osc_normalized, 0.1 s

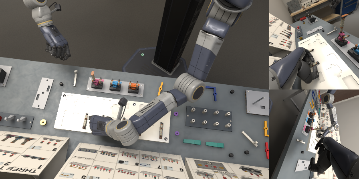R 506 -256 117, 58 9 -81, -11 99 3, 19, tips 16 23 107, 17 71 108, 6 44 74, -10 40 66, -21 39 60. L 581 44 19, -27 -15 -95, -49 87 0, 7, tips 18 -31 107, 18 -62 108, 6 -44 74, -10 -40 66, -21 -39 60. Base. Camera 705 274 1006, -30 -19 -93, -60 80 2

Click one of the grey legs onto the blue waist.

[0.000, 0.000, 0.000, 0.000, 0.000, 0.000, 0.60, 0.000, 0.000, 0.000, 0.000, 0.000, 0.000, 0.000, 0.000, 0.000, 0.000, 0.000, 0.000, 0.000, 0.000, 0.000, 0.000, 0.000, 0.000, 0.000, 0.000, 0.000, 0.99, 0.000, 0.000, 0.000, 0.000, 0.000, 0.000, 0.000, 0.000, 0.000, 0.000, 0.000, 0.000, 0.000, 0.000, 0.000, 0.000, 0.000, 0.000]
